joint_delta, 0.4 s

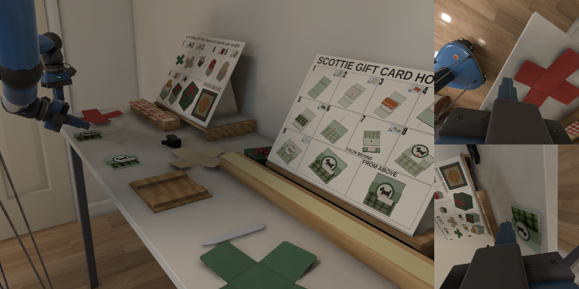R joints -46 14 57 -62 -86 -160, 492 -69 46, 58 -67 -47, -30 36 -88, 0. L joints -13 31 58 0 -89 76, 603 98 77, 0 0 -100, 89 -46 0, 0. Torso joints 812. Base. Camera -647 -814 452, 91 23 -35, 24 -97 -1

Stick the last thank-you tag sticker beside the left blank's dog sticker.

R499507483500511501500 L378486522500491500500 B500500500
